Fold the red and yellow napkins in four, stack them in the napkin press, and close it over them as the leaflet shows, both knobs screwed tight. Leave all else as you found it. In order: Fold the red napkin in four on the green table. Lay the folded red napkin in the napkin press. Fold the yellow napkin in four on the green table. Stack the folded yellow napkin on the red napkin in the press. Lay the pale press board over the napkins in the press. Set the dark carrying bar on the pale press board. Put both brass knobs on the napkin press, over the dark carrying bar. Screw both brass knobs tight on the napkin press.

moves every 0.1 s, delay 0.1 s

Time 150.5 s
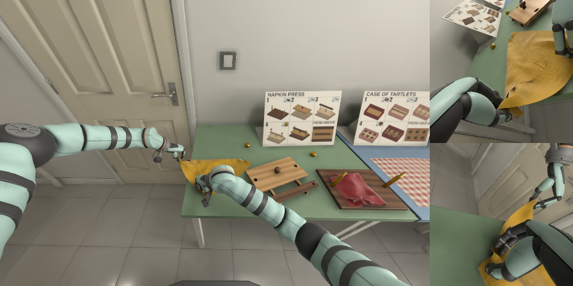C542 R483641332500600500432500573022t512520604i520556605m505555605e561613278 L454631365500600500418500443000t512465605i520460605m506459607e404548300 E500534

Rt500505500i500494500m500495500
Rt500505500i500494500m500495500
Rt500505500i500494500m500495500
Rt500505500i500494500m500495500
Rt500506500i500494500m500495500
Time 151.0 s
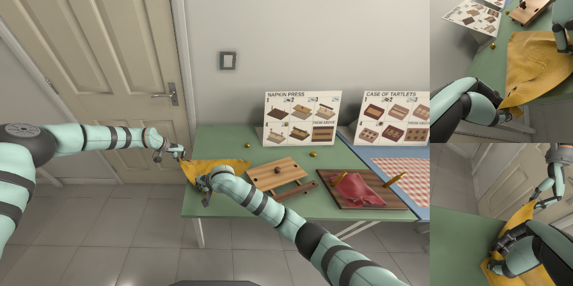C542 R483641332500600500432500573009t512526605i520547606m505547605e561613278 L454631365500600500418500443000t512465605i520460605m506459607e404548300 E500534

Rt501506500i500494500m500495500
Rt501506500i499494499m500494500
Rt501504500m500494500
Rt501505499m500498499
Rt501510497i499495498m500497498
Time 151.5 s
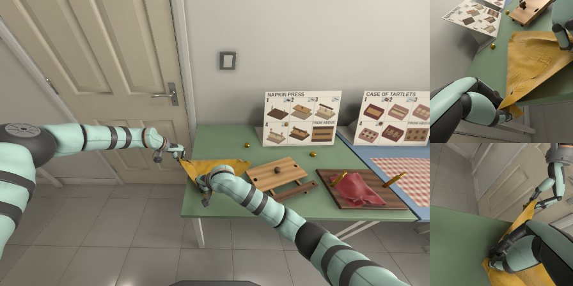C542 R483641332500600500432500573000t512529606i520541605m506541606e561613278 L454631365500600500418500443000t512465605i520460605m506459607e404548300 E500534

Rt501514496i498494498m499496497
Rt501513496
hold
hold
hold
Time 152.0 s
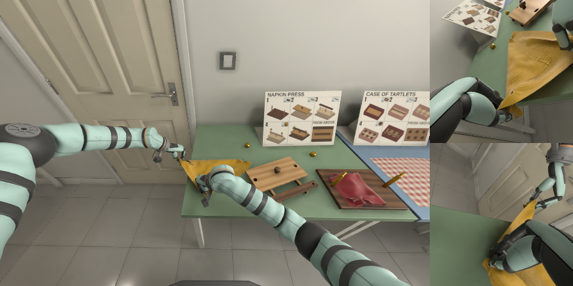C542 R483641332500600500432500573000t512530605i520540605m505542605e561613278 L454631365500600500418500443000t512465605i520460605m506459607e404548300 E500534

hold
hold
L501500500
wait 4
R501490500
R501476500
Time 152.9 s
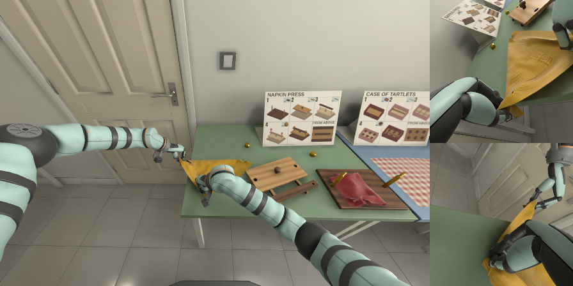C542 R483641332501600500432501573000t512530605i520540605m505542605e561613279 L454631365500600500418500443000t512465605i520460605m506459607e404548300 E500534

R501468499
R501469498
R501480498
hold
R500498499
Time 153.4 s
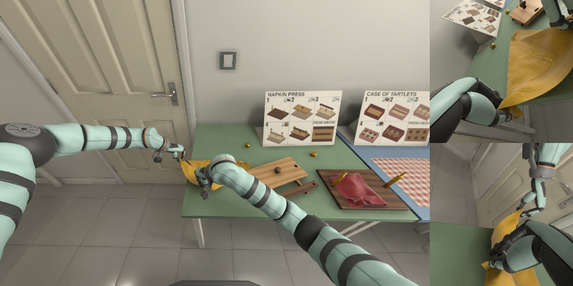C542 R483629331500600500432500573000t512530605i520540605m505542605e560610282 L454631365500600500418500443000t512465605i520460605m506459607e404548299 E500534

hold
hold
hold
R508488501500497500500 L502486497505488497500
R516477503500494500500 L504473495509476494500
